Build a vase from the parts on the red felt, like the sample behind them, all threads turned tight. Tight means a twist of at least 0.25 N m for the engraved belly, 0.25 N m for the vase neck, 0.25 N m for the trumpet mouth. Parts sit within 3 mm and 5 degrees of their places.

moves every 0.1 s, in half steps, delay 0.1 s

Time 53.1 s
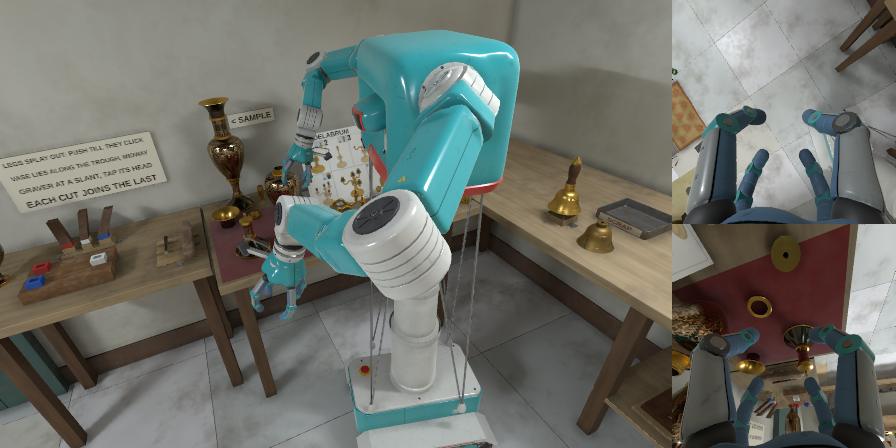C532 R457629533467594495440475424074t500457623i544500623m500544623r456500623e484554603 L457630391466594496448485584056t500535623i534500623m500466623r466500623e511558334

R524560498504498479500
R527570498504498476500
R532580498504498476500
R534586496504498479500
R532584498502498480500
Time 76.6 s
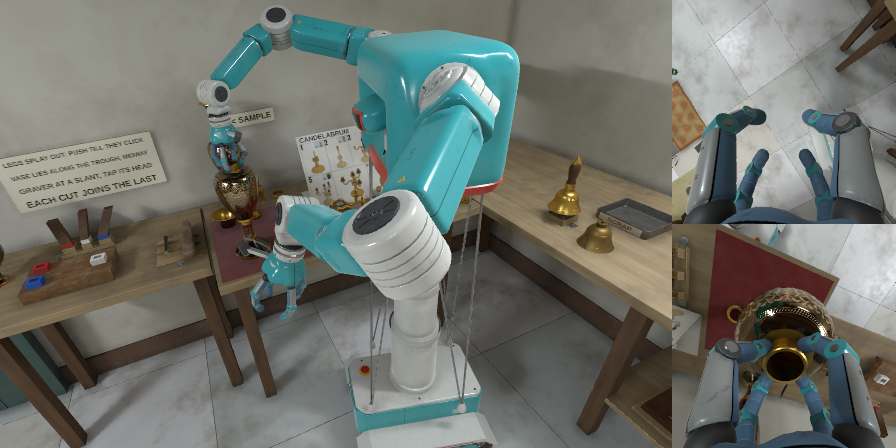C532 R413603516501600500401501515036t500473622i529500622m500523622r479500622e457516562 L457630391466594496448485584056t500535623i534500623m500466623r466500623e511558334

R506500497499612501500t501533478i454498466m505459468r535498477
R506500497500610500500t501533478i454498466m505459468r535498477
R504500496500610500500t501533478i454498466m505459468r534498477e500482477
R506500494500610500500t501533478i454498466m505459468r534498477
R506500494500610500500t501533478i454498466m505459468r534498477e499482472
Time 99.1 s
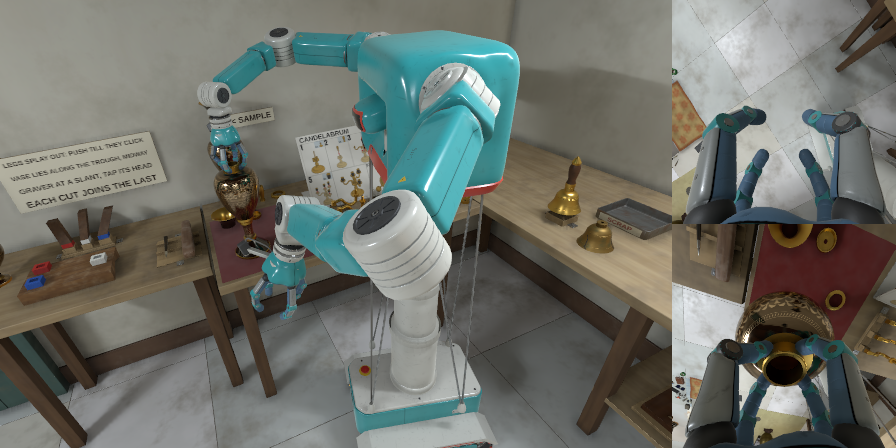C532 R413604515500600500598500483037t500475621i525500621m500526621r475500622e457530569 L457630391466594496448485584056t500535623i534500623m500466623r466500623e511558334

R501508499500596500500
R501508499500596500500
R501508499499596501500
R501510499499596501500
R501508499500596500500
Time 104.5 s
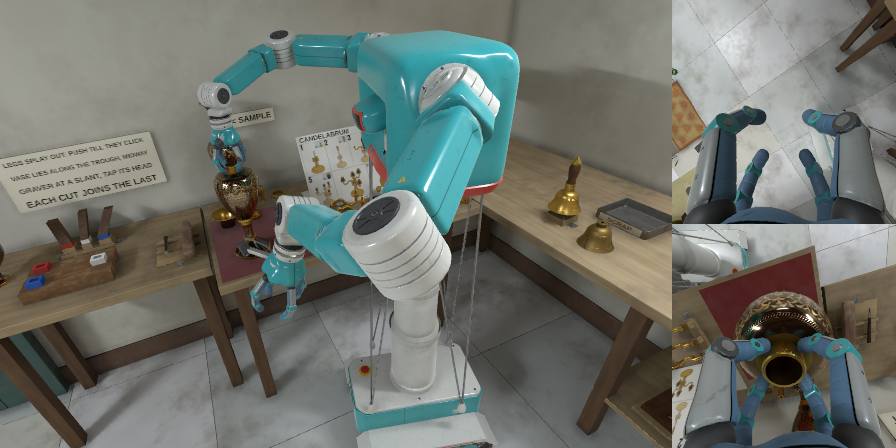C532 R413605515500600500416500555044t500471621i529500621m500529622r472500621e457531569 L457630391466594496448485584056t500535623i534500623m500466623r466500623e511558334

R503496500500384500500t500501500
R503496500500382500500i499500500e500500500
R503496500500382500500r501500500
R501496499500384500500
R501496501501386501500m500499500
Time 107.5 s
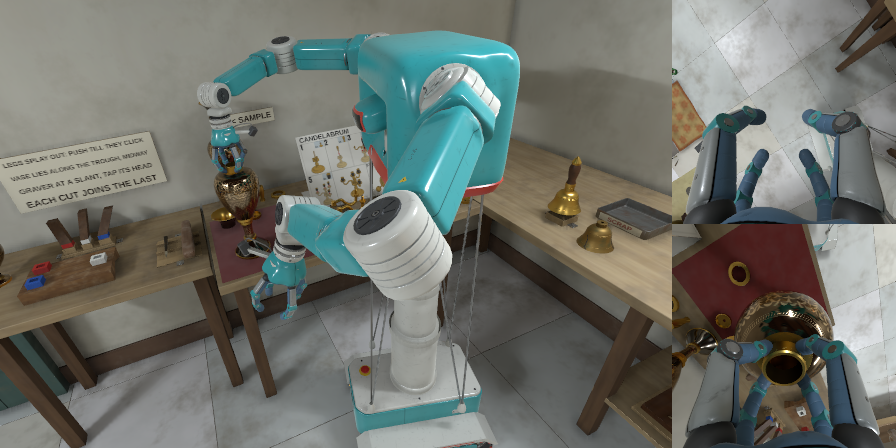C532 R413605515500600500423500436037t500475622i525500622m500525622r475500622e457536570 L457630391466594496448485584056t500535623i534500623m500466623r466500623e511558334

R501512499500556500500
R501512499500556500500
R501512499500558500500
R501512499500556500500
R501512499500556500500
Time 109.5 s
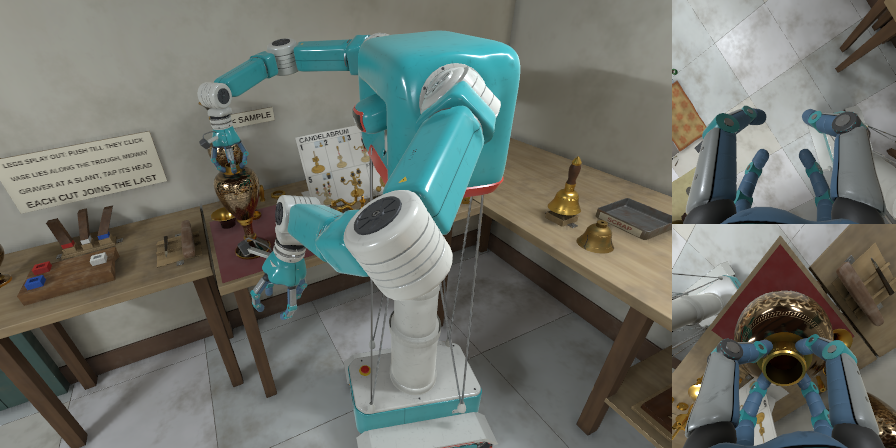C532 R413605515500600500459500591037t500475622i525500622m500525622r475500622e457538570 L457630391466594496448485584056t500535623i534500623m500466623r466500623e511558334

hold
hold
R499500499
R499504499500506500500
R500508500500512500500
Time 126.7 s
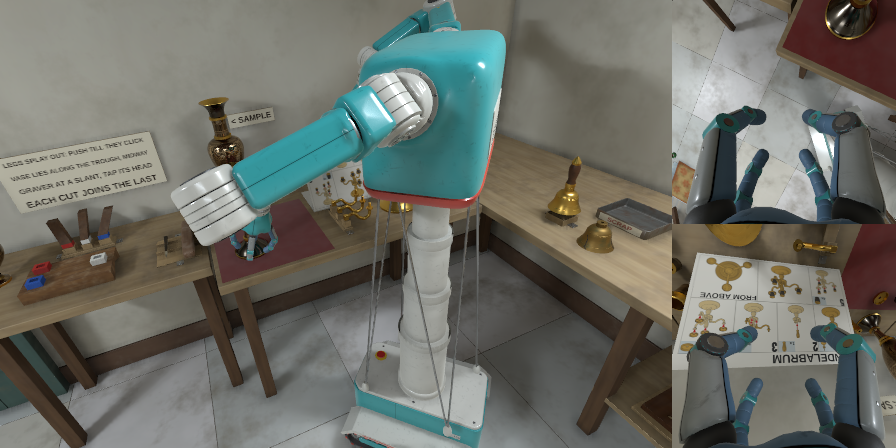C532 R514598596476594524409469529077t500455623i546500623m500545623r455500623e588519609 L435630444469594514499485599056t500535623i534500623m500466623r466500623e451558367

R533506523503492497500
R553510537506486494500
R566514547507478490500
R576516556511470483500
R582518562515466478500
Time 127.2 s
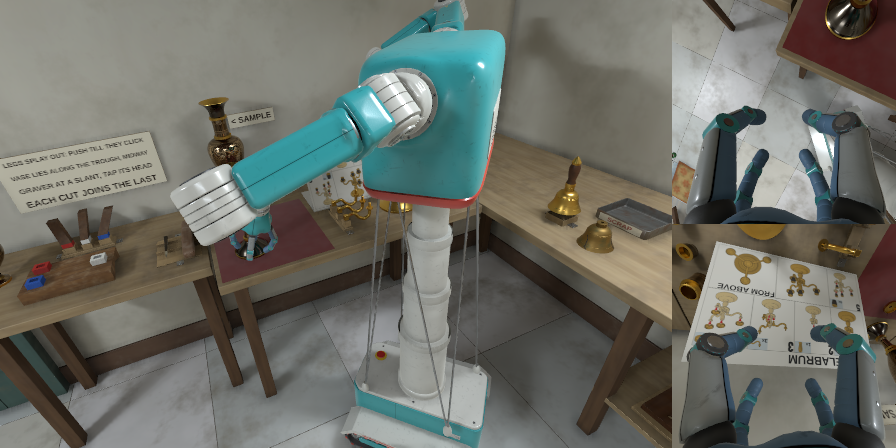C532 R523601603477594525406472518077t500455623i546500623m500545623r455500623e599518606 L435630444469594514499485599056t500535623i534500623m500466623r466500623e451558367

R582520562516462474500
R582520562515458470500
R582518562514456471500
R583518563511454471500
R583520563509452473500
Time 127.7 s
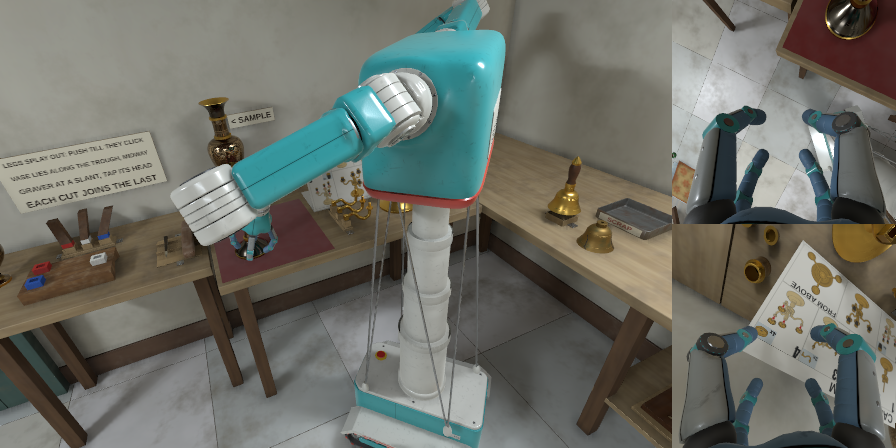C532 R545607620489594531402495480077t500455623i546500623m500545623r455500623e612517599 L435630444469594514499485599056t500535623i534500623m500466623r466500623e451558367

R580522561507452473500e525498483
R566528550504458476500
R552534539501464482500
R536530526500474486500
R523520516500482492500
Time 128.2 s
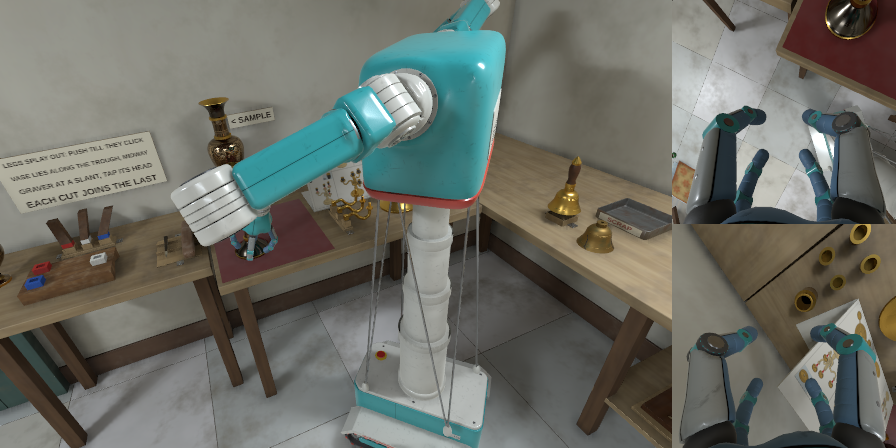C532 R565615635496595532419516443077t500455623i546500623m500545623r455500623e616516596 L435630444469594514499485599056t500535623i534500623m500466623r466500623e451558367

R511510508501490496500
R506502503
hold
R500498500500500500500
R500498500
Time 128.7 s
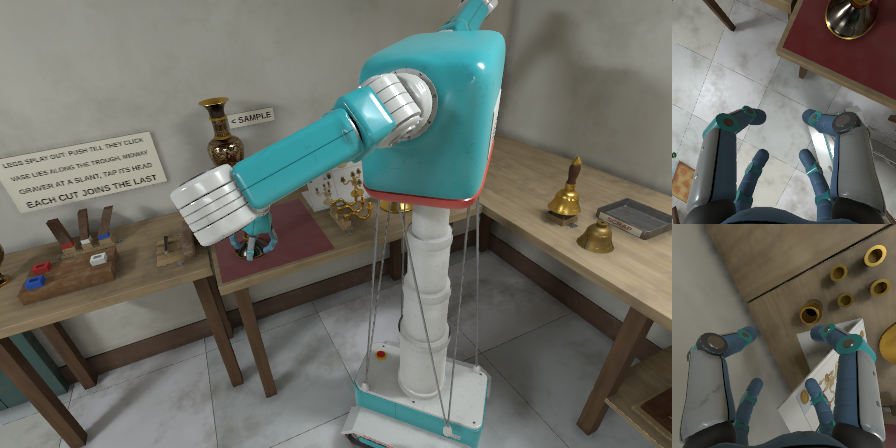C532 R568618637498595533425520437077t500455623i546500623m500545623r455500623e615516597 L435630444469594514499485599056t500535623i534500623m500466623r466500623e451558367

hold
R500494500
R501480499499498499500
R501472499497494497500
R501486501493490496500
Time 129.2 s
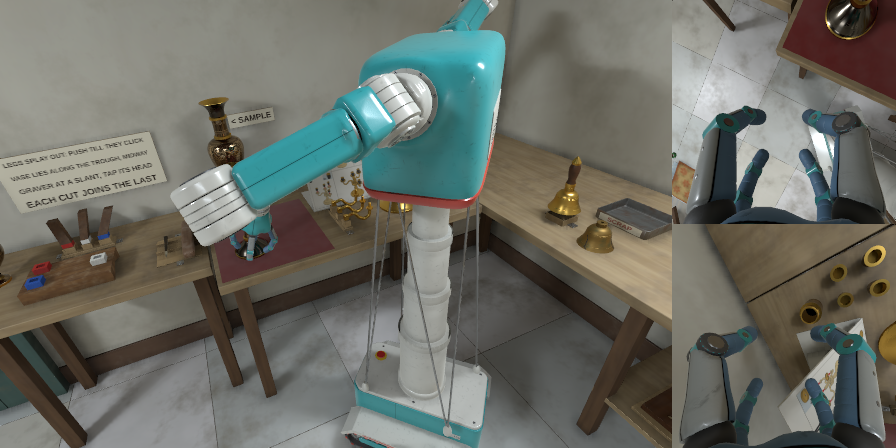C532 R568616637498595532426520436077t500455623i546500623m500545623r455500623e616516596 L435630444469594514499485599056t500535623i534500623m500466623r466500623e451558367

R502510504489486495500
R500546503484480493500
R501576501484476493500
R500586500487474493500
R500584500487476493500
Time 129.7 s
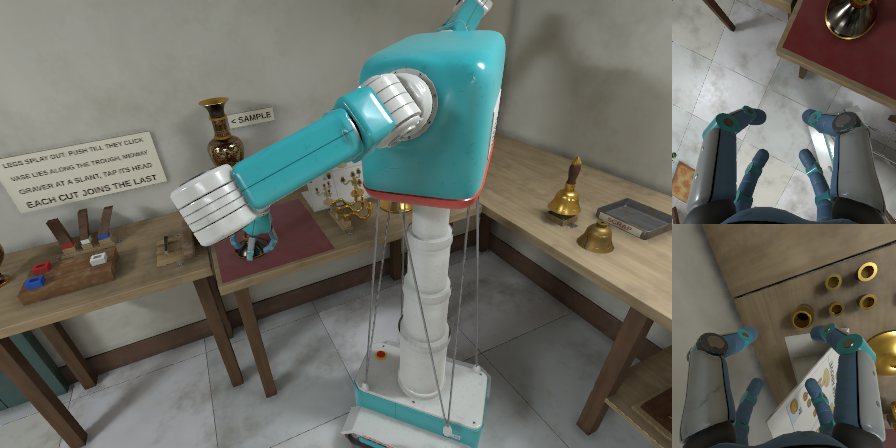C532 R568624638499598521438516423077t500455623i546500623m500545623r455500623e611518600 L435630444469594514499485599056t500535623i534500623m500466623r466500623e451558367

R500578500483478495500
R500570500480480498500
R501564501480484498500
R501556501483486498500e450542521
R500542500489490500500e465534513
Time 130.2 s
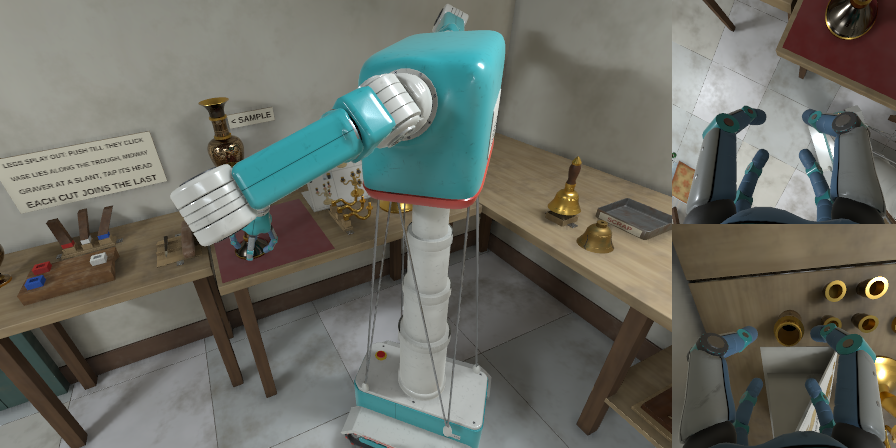C532 R568645638500600505454505411077t500455623i546500623m500545623r455500623e596530609 L435630444469594514499485599056t500535623i534500623m500466623r466500623e451558367

R497528500
R503514497499498499500
R501502499
R500498500500500500500
hold
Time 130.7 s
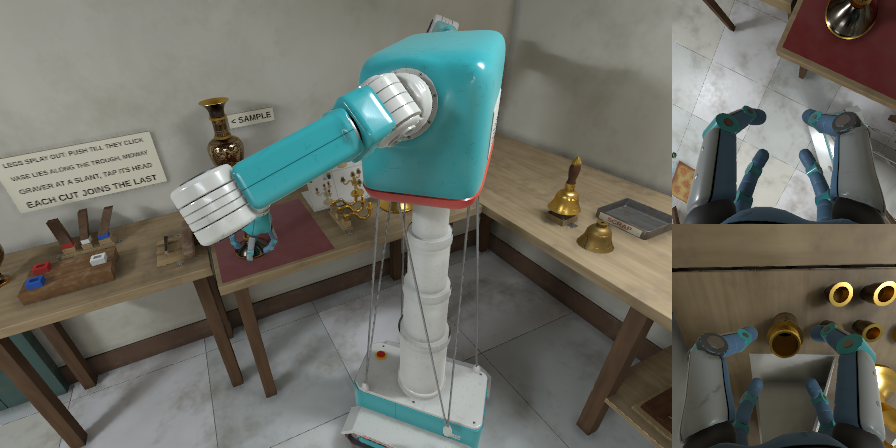C532 R568652638501600500459500409077t500455623i546500623m500545623r455500623e591535611 L435630444469594514499485599056t500535623i534500623m500466623r466500623e451558367

hold
hold
R503512500t500505501i495500500m500495501r505500500
R504526498
R504536498t500505500m500495500
R503538500t500505500i495500500m500495500r505500500
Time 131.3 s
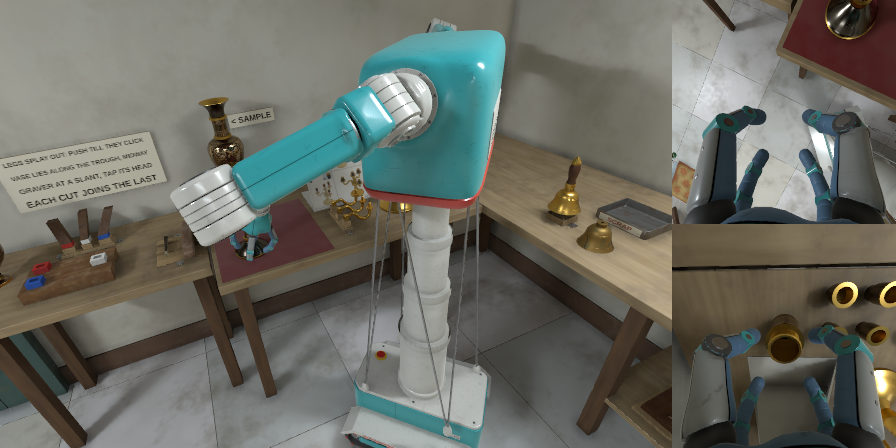C532 R568656638500600500459500409070t500459624i542500623m500542623r458500623e590538612 L435630444469594514499485599056t500535623i534500623m500466623r466500623e451558367

R501532499t500504499i495500499m500495499r505500499
R500522500t500514497i479500495m500480495r521500495
Rt500505499i494500499m500494499r506500499
Rt500498501i502500501m500502501r498500501
R501498499i509500502m500509502
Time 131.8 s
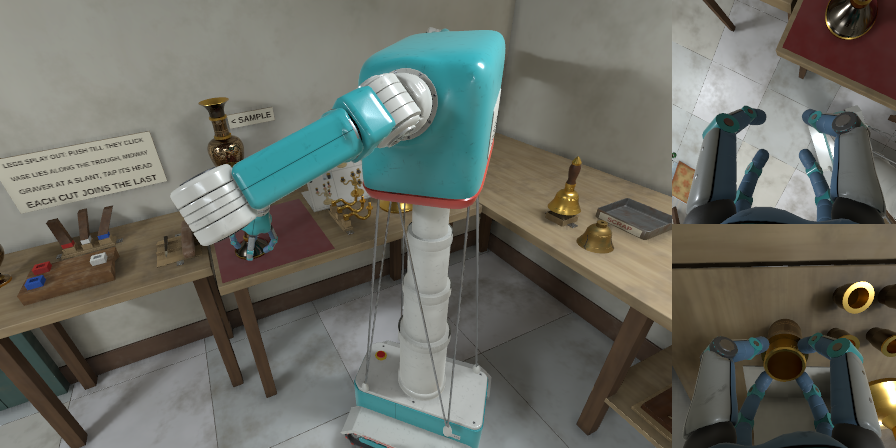C532 R569663638500600500459500409047t500469622i530500622m500529621r471500621e587544612 L435630444469594514499485599056t500535623i534500623m500466623r466500623e451558367

Ri506500501
Rt500505500i496500500m500496500r504500500
Rt500513500i488500500m500489500r512500500
Rr512500500
Rt500506500i490500500m500490500r507500500
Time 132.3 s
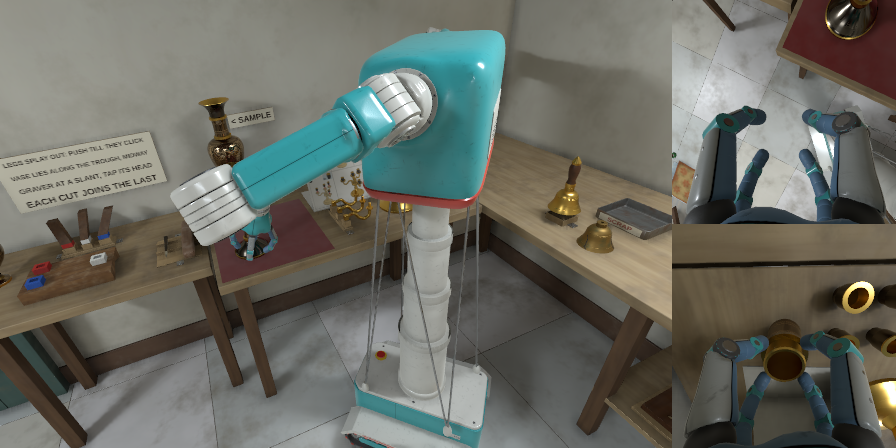C532 R569663638500600500459500409045t500472624i530500623m500530623r471500623e587544612 L435630444469594514499485599056t500535623i534500623m500466623r466500623e451558367

Rt500500499i500500499m500501500
Rt500515494i481500492m500482493r519500492
Rt500527486i465500479m500466480r535500479
Rt500534478i456500466m500456467r544500465
R500494500
R500476500i457500468m500458468r542500467
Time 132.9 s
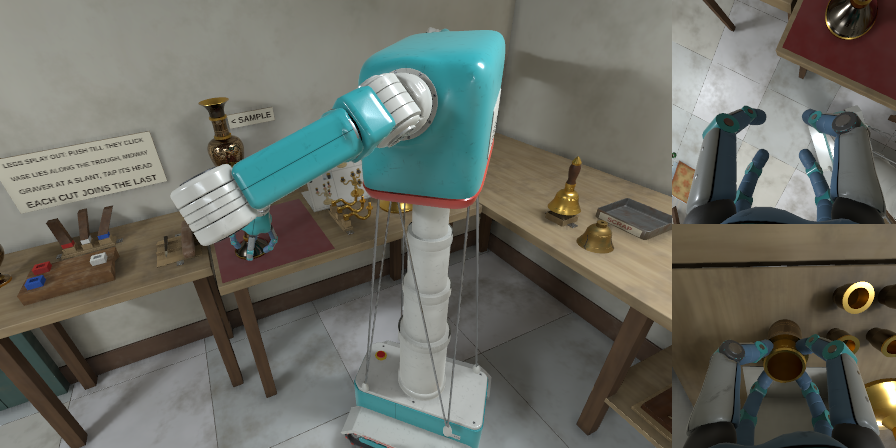C532 R569663638500600500459500409037t500476623i526500622m500526622r475500623e587544612 L435630444469594514499485599056t500535623i534500623m500466623r466500623e451558367

R500456500
R503430500i457500468m500457468
R503408500
R503392500
R501386499
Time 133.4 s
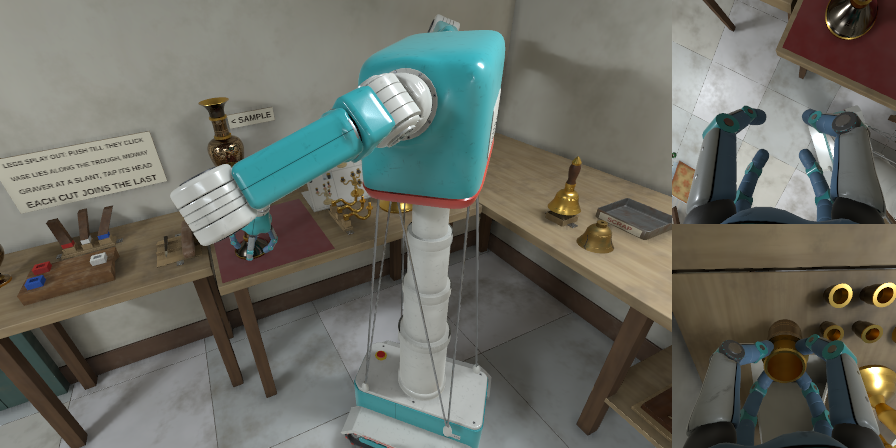C532 R569649638500600500459500409037t500476622i526500622m500526622r476500622e593533610 L435630444469594514499485599056t500535623i534500623m500466623r466500623e451558367

R500382500
R500384497
R496386493
R491386489
R481388482501500501500e547480465
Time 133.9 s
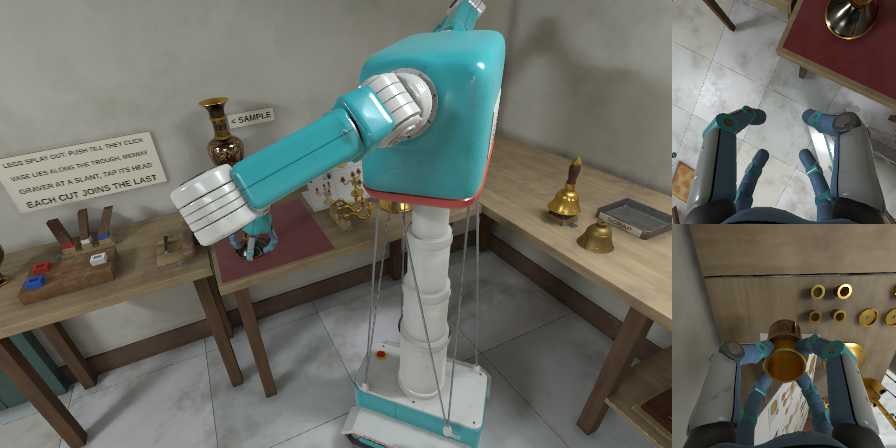C532 R568619637500600500459500409037t500476622i526500622m500526622r476500622e609518601 L435630444469594514499485599056t500535623i534500623m500466623r466500623e451558367

R471394472506498500500e542486468
R460402461517496502500e538490470
R454412453526496505500
R447422446533496509500
R441432440533494512500
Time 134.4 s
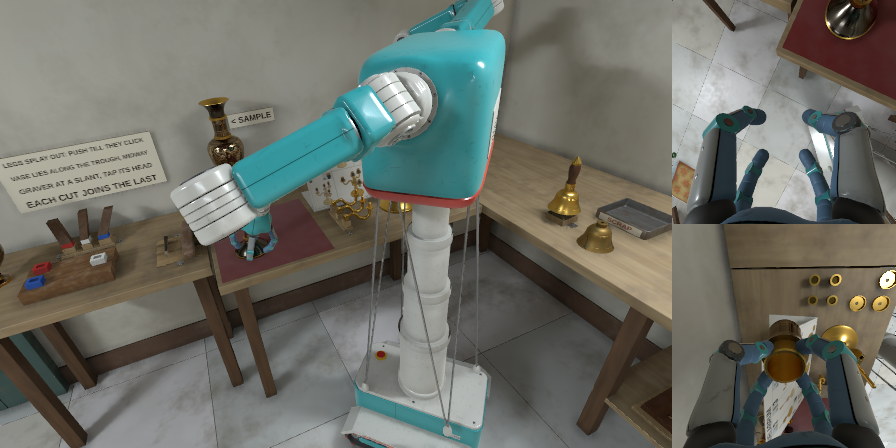C532 R559592629498599512461510409037t500476622i526500622m500526622r476500622e621514592 L435630444469594514499485599056t500535623i534500623m500466623r466500623e451558367

R434442436524492512500
R426448432513492512500
R425452431502492513500
R426454429496490513500
R425456428493490513500
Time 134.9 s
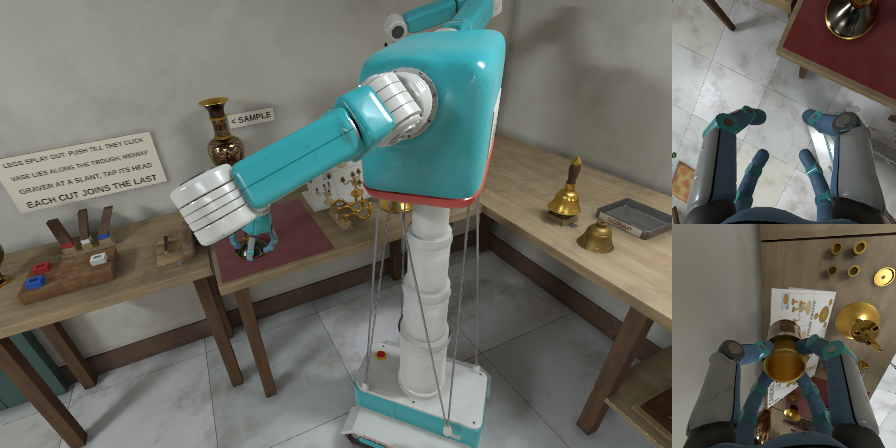C532 R540577612486595529465523409037t500476622i526500622m500526622r476500622e619513593 L435630444469594514499485599056t500535623i534500623m500466623r466500623e451558367

R426458429493490513500
R431466436
R441476446499496504500
R460490461
R477502475499498501500
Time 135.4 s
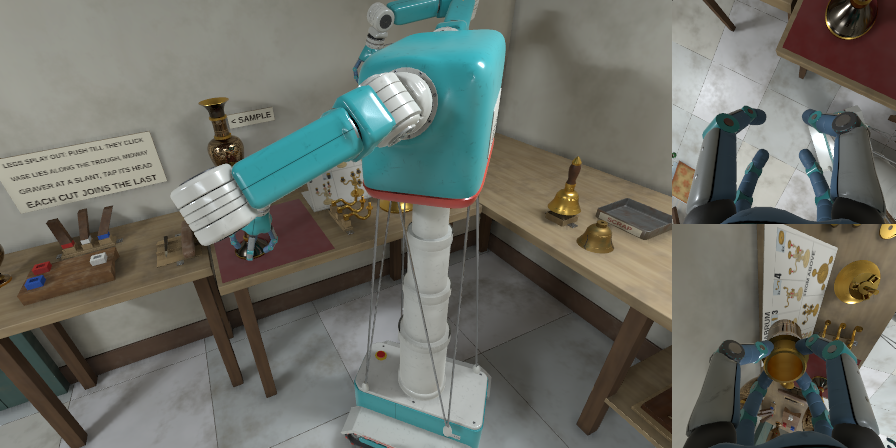C532 R521568595476594525470517406037t500476622i526500622m500526622r476500622e604514602 L435630444469594514499485599056t500535623i534500623m500466623r466500623e451558367

R491504489
R498502496
hold
Rt500532479m500457467r542500466
hold
